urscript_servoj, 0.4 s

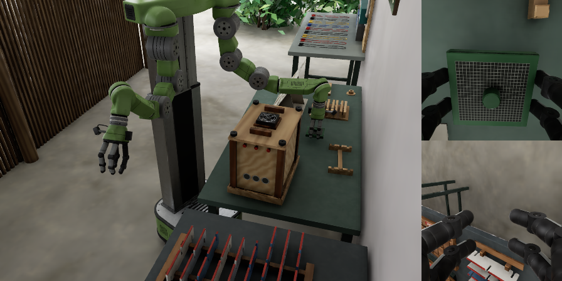R joints 62 -12 72 70 140 118 -40, 330 -665 351, 26 -51 -82, -39 72 -57, 37, tips 18 -26 147, 18 27 146, -18 26 147, -18 -26 146. L joints 29 7 39 47 143 112 -131, 494 424 64, 0 0 -100, 42 -91 0, 85, tips 18 50 147, 18 -50 146, -18 -51 147, -18 50 146. Torso joints 735. Base. Camera 1280 -1134 1085, -60 59 -54, 72 69 -4
servoj([1.0802, -0.2008, 1.2638, 1.2217, 2.4415, 2.0623, -0.6991]) # right
rq_move(180) # right
set_thumb([0.018, -0.026, 0.147]) # right
set_index([0.018, 0.027, 0.146]) # right
set_middle([-0.018, 0.026, 0.147]) # right
set_ring([-0.018, -0.026, 0.146]) # right
servoj([0.5017, 0.1172, 0.6734, 0.8156, 2.4992, 1.9600, -2.2777]) # left
rq_move(84) # left
set_thumb([0.018, 0.050, 0.147]) # left
set_index([0.018, -0.050, 0.146]) # left
set_middle([-0.018, -0.051, 0.147]) # left
set_ring([-0.018, 0.050, 0.146]) # left
set_torso([0.735])
set_base([0.000, 0.000, 0.0000])

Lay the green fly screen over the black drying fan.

servoj([1.0799, -0.1998, 1.2632, 1.2209, 2.4416, 2.0618, -0.6987]) # right
set_thumb([0.019, -0.027, 0.146]) # right
set_index([0.018, 0.027, 0.147]) # right
servoj([0.4644, 0.1565, 0.6777, 0.7915, 2.4818, 1.9909, -2.2656]) # left
rq_move(113) # left
set_thumb([0.018, 0.041, 0.147]) # left
set_index([0.018, -0.035, 0.147]) # left
set_middle([-0.018, -0.035, 0.147]) # left
set_ring([-0.018, 0.031, 0.146]) # left
set_base([0.000, 0.000, 0.0002])
